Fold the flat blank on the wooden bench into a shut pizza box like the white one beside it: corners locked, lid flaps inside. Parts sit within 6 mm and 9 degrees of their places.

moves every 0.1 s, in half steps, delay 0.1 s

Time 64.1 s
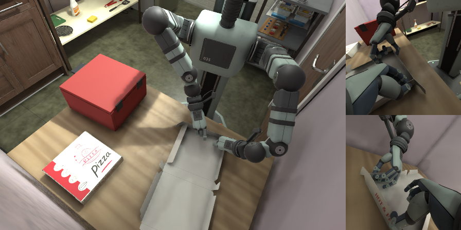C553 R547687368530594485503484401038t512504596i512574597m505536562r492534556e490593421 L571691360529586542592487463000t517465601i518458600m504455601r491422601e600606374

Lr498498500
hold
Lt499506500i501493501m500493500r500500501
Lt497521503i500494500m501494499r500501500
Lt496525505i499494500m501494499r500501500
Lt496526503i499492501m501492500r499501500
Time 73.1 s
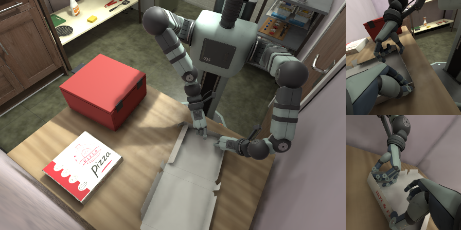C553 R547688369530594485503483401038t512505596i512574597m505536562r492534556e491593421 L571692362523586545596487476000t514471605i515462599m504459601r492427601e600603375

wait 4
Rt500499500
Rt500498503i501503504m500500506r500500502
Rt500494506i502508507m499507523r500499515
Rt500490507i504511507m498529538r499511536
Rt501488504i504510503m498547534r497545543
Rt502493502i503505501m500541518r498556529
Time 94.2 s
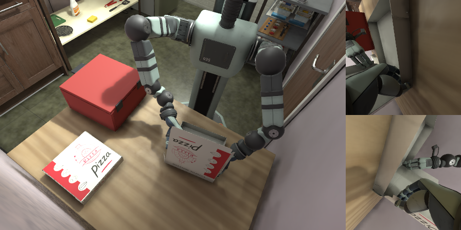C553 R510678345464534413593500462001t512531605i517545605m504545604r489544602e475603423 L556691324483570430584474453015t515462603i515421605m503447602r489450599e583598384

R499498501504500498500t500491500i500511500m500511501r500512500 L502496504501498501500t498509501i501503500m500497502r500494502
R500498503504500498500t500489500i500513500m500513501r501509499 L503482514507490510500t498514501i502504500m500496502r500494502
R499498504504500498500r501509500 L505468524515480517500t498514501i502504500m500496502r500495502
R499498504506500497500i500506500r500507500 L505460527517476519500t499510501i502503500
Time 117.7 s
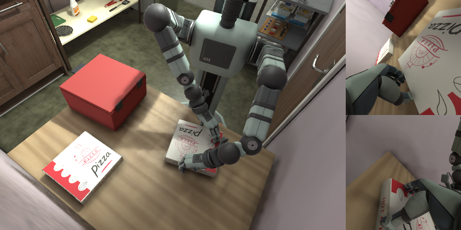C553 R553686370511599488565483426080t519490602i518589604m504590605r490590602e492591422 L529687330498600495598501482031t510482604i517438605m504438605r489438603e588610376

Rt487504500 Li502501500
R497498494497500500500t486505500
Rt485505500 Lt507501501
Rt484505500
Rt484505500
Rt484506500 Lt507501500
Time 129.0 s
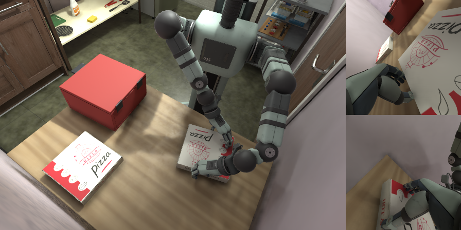C553 R565686365512598487565483426080t514489602i518589604m504590605r490590602e501593417 L541687323498600495598501482032t513483604i518438605m504438605r489437603e595612373

R500446514499500499500 L497448492500498500500t505515500i501485500m500490500r500490500
R483424517497506497500t496503500 L503422497500486500500t503517499i500484500m500489500r500489500
R465412519496514496500t500502500 L511406505500474500500t501518498i498489500m500489500r500489500
R443416523496518493500t507497501 L525404521499468501500t497511499i498493500m500489500r500489499
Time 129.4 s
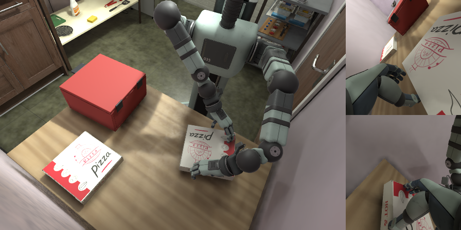C553 R564676367512598486563481425080t503494602i518589604m504590605r490590602e499586423 L540677321498600496599501486060t518498604i520423605m503427605r489426603e597608373

R427426524496520493500t508495501 L533414529499470501500t495506499i499494500m500489500r500489499
R416440525496520493500t507496501 L525448521500482500500t496503500m500490500r500491500
R411454523497518494500t504498500 L510484507t497502500i500496499m500494500
R406464521497520494500
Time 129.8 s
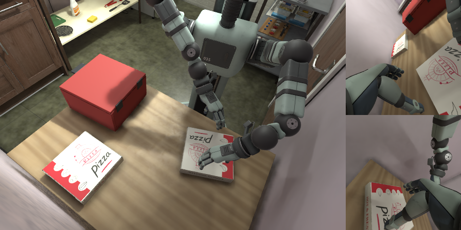C553 R550660372514597480551476417080t511490603i518589604m504590605r490590602e488576439 L546660325498600494600502505080t514509603i518413605m503413605r489412602e599589383

R404468522497520494500
R403472527497520494500
R402476528497520494500e430520577 L500496506500498500500
R400480527497520494500
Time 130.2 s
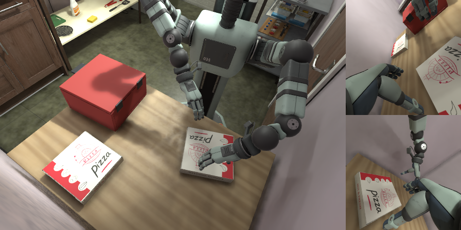C553 R530653376516596476537472411080t513490603i518589604m504590605r490590602e474576455 L546661324499600495600502505080t513511603i518411604m503410605r489410603e599589383

R402484525497520494500 L500498503500500500500
R402486522496520496500e435550577 L501500501
R403490524496520496500e425578573
R402492525497520494500e427598571
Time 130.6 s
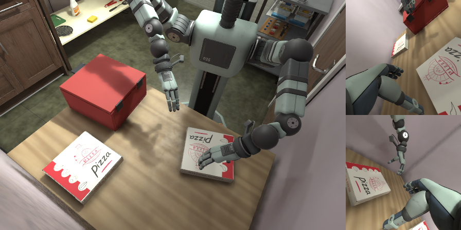C553 R508650381516594471522468408080t513490603i518589604m504590605r490590602e459584472 L546660325499600495600502506080t513511603i518411604m503410605r489410603e599589383

R400492524497520494500e438608565
R400494524497520494500e451612558
R402496525497520494500e465610552
R403498524497520494500e478600543
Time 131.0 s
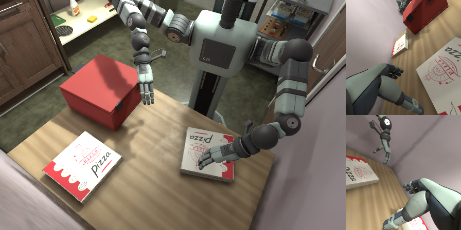C553 R489648385516593466509465407080t513490603i518589604m504590605r490590602e445607487 L546661325499600495600502506080t513511603i518411604m503410605r489410603e599589383

R403498524497520494500e488590538
R402498522497520494500
R402500522496520496500
R403500524496520496500
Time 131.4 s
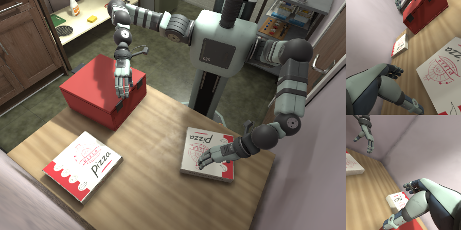C553 R464648390515591461491462408080t513490603i518589604m504590605r490590602e443627496 L546661325499600495600502506080t513511603i518411604m503410605r489410603e599589383

R404500525497518494500
R406498532498512487500
R411496542498506482500e509524522
R414496547497504477500e509518520
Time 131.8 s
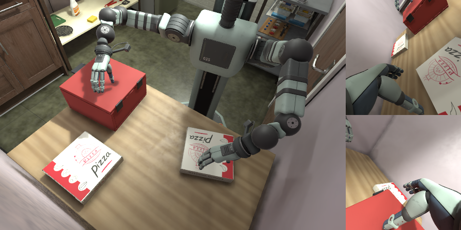C553 R443648395515589457478461411080t513490603i518589604m504590605r490590602e444637502 L546661325499600495600502506080t513511603i518411604m503410605r489410603e599589383

R415498552497504477500e504514510
R416498553498504476500
R418496552499502477500
R421500554498502479500
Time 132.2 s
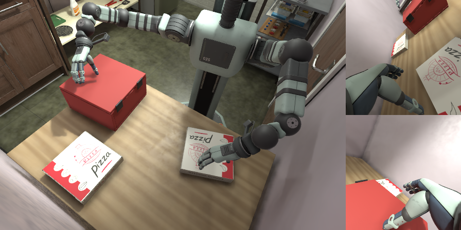C553 R424648405529584454469463412080t513490603i518589604m504590605r490590602e445640504 L546660325499600495600502506080t513511603i518411604m503410605r489410603e599589383

R421502557497502477500
R422506561498502476500
R425510564499504477500
R437516564498504479500
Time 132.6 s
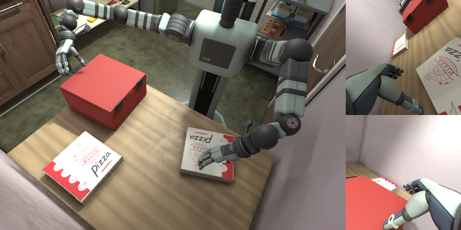C553 R407648417543577453462468413080t513490603i518589604m504590605r490590602e444634501 L546660325499600495600502506080t513511603i518411604m503410605r489410603e599589383

R448520561498502479500e490438438
R458532562498504482500e493458441
R468546566498506482500e495496465
R487568551498502484500
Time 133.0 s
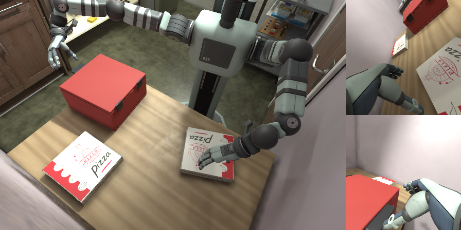C553 R395653430553569451456473415080t513490603i518589604m504590605r490590602e442623490 L546660325499600495600502506080t513511603i518411604m503410605r489410603e599589383

R502576524
R511578503500500497500
R520576494
R527568489
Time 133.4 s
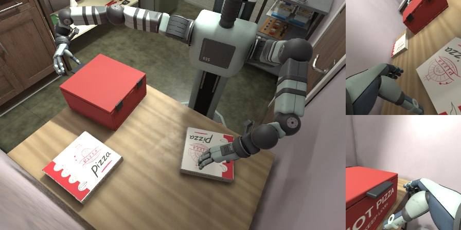C553 R393669436558564450453476415080t513490603i518589604m504590605r490590602e442632495 L546660325499600495600501506080t513511603i518411604m503410605r489410603e599589383

R529560487499502501500
R524540489
hold
hold
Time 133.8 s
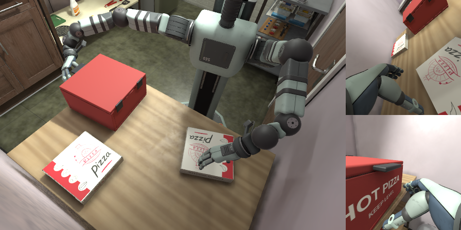C553 R398682433558564449453476415080t513490603i518589604m504590605r490590602e445640503 L546660325499600495600502506080t513511603i518411604m503410605r489410603e599589383

hold
R504498501
hold
hold
R503496503 L504498501
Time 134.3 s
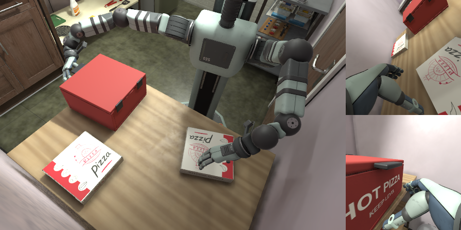C553 R398683433558564449453476415080t513490603i518589604m504590605r490590602e445640504 L546660325499600495600502506080t513511603i518411604m503410605r489410603e599589383

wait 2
R508496500
R528498496500504500500
R549498492500506500500
R556496490500506500500
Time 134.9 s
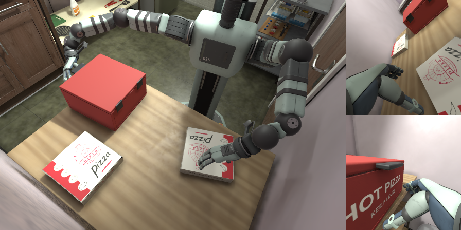C553 R400683433557564449452476416080t513490603i518589604m504590605r490590602e446641506 L546661324499600495600501506080t513511603i518411604m503410605r489410603e599589383

R551496485500506500500
R553498479500508500500
R566500471500510500500t507501501
R577498465499510499500t509502502
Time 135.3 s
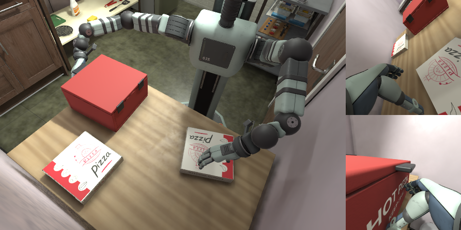C553 R410683430554565446447476418080t506488602i517590604m504590605r490590602e452650515 L546660325499600495600501506080t513511603i518411604m503410605r489410603e599589383

R580496463499512499500t510503502
R580498463499512499500t511503502
R581498464499512499500t511504502i501499500
R583498463499512499500t510504502
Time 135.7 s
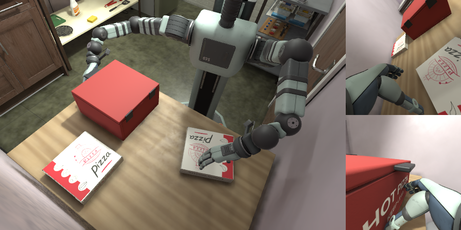C553 R423683424550565442442476422080t509487602i517590604m504590605r490590602e460660522 L546660325499600495600502506080t513511603i518411604m503410605r489410603e599589383

R583496463499512499500t508504502i501499501
R580496463499512499500
R578498464499512499500
R573498467499512499500t507503501i502499501
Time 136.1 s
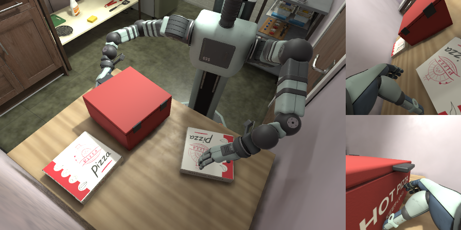C553 R441683416544564438434476429080t513489603i517590604m504590605r490590602e467666525 L546660325499600495600501506080t513511603i518411604m503410605r489410603e599589383

R567498470499510499500t506503501e510522493
R559498473500508500500e505520489
R550498476500506500500
R532500486t503501500
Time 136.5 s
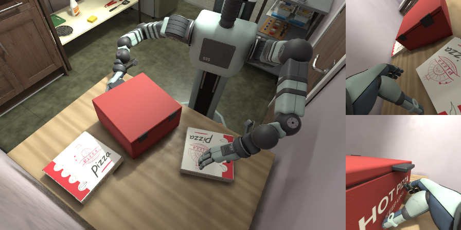C553 R453683410539565434429476434080t515491604i518589604m504590605r490590602e470670525 L546660325499600495600501506080t513511603i518411604m503410605r489410603e599589383

R517500494499500499500
Rt501500500i501499500
hold
Rt500499500
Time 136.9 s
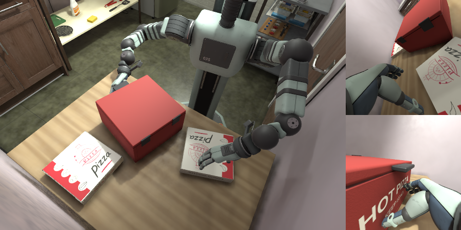C553 R457683408538564433427476436080t516491604i518588605m504590605r490590602e470671524 L546660325499600495600502506080t513511603i518411604m503410605r489410603e599589383

Rt499500500
Rt498499500i501502499
Rt497499500i501503499
Ri501504499
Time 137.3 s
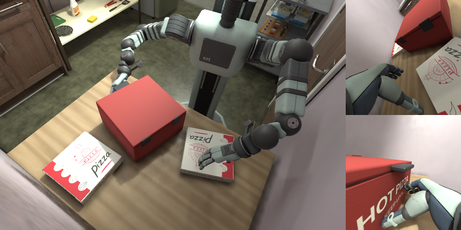C553 R457683408538564433428476436080t515490604i518586605m504590605r490590602e470671524 L546660325499600495600502506080t513511603i518411604m503410605r489410603e599589383

hold
R497498506i500504499
R472492529t499500500
R449486554i499500500
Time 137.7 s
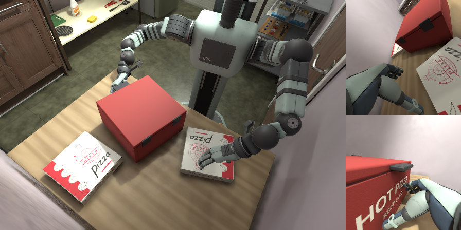C553 R456683409538564433428476435080t513490603i519590604m504590605r490590602e470671524 L546660325499600495600502506080t513511603i518411604m503410605r489410603e599589383

R448470558
R457452548e500480514
R471436533
R479428522
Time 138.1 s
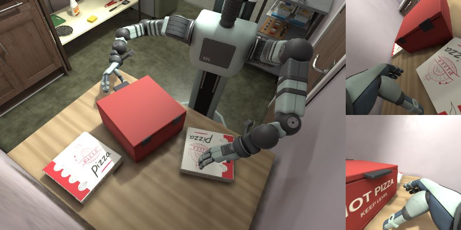C553 R445675420538564433428476435080t513490603i518590604m504590605r490590602e472667529 L546660325499600495600502506080t513511603i518411604m503410605r489410603e599589383

R489424514i500499500
R493426510
R499452504
Ri500501500
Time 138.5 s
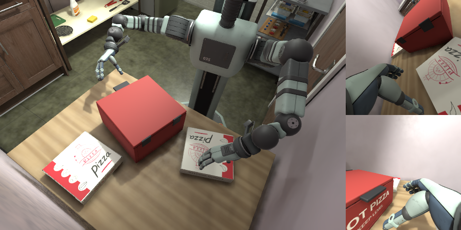C553 R443660422538564434428476435080t513490603i518588604m504590605r490590602e468660530 L546660325499600495600502506080t513511603i518411604m503410605r489410603e599589383

hold
hold
R503498503
hold
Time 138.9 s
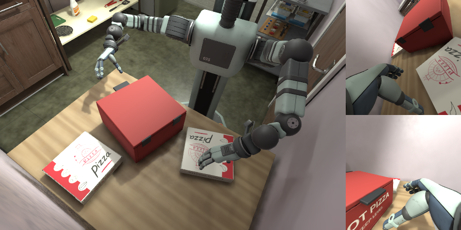C553 R443659422538564434428476435080t513490603i518590604m504590605r490590602e467660529 L546660325499600495600502506080t513511603i518411604m503410605r489410603e599589383

hold
hold
hold
hold
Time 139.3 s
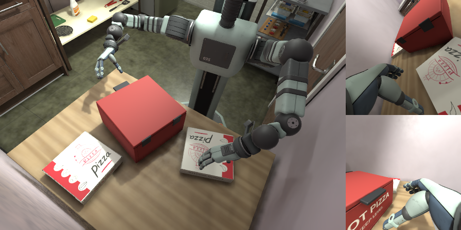C553 R443659423538564434428476435080t513490603i518589604m504590605r490590602e467660529 L546660325499600495600502506080t513511603i518411604m503410605r489410603e599589383

hold
hold
hold
hold
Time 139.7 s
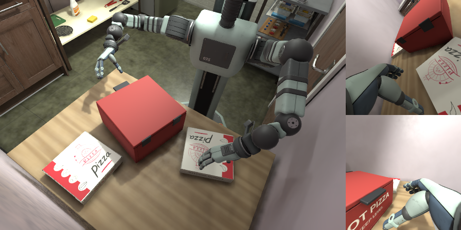C553 R443659423538564434428476435080t513490603i518589604m504590605r490590602e467660529 L546660325499600495600502506080t513511603i518411604m503410605r489410603e599589383

done
